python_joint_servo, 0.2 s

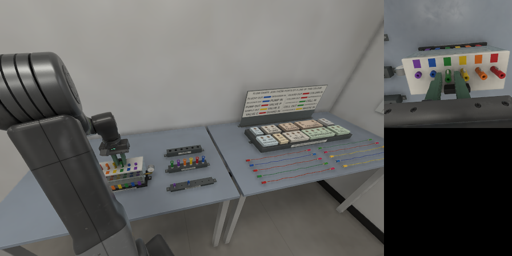R joints 9 28 93 0 59 21, 485 -130 163, 0 0 -100, 49 87 0, 22. Torso joints 431. Base. Camera -103 -60 691, 62 -55 -56, -67 -74 0
arm.servo_j([0.151, 0.485, 1.625, 0.001, 1.034, 0.361])
arm.gripper.move(0.022)
torso.move(0.431)
base.move(0.000, 0.000, 0.000)

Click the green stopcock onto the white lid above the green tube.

arm.servo_j([0.150, 0.467, 1.610, 0.001, 1.067, 0.362])
